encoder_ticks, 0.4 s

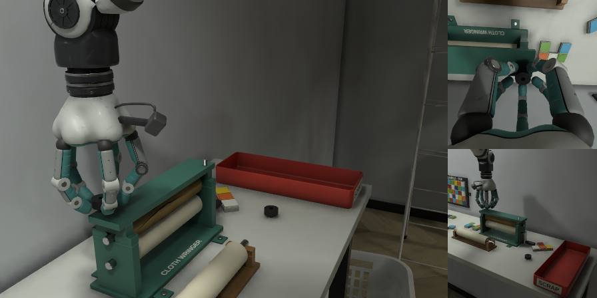R joints -10 56 69 0 55 -28, 721 113 156, 0 0 -100, 79 61 0, 36, tips 0 -26 147, 25 -8 146, 16 21 146, -15 21 146, -25 -8 146. Torso joints 793. Camera 327 531 409, 41 -85 -32, -90 -44 0
1939,2682,2832,2051,2677,1730,36,0,-26,147,25,-8,146,16,21,146,-15,21,146,-25,-8,146,793

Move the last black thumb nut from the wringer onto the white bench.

1938,2682,2831,2050,2680,1685,23,0,-19,147,19,-6,147,11,17,146,-11,15,147,-19,-6,146,793
